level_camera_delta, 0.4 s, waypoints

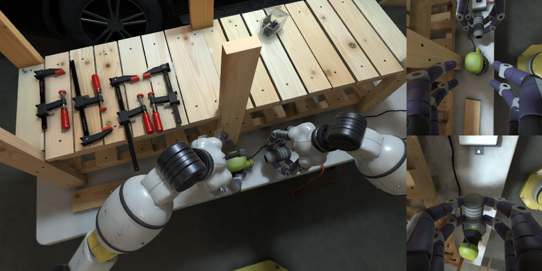R 285 954 338, -30 95 14, 28 22 -93, 43, tips 29 -35 233, 29 34 233, -29 34 233, -29 -35 233. L 56 821 264, 35 88 31, 26 23 -94, 97, tips 29 62 234, 29 -61 235, -29 -61 235, -29 61 235. Camera 1047, -3 91 41, 100 3 0

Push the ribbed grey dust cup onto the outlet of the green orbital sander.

R486542506498503502485t500519493i500470488m500469488r500531488 L516534516500500502501t500500500i500500500m500500500r500500500
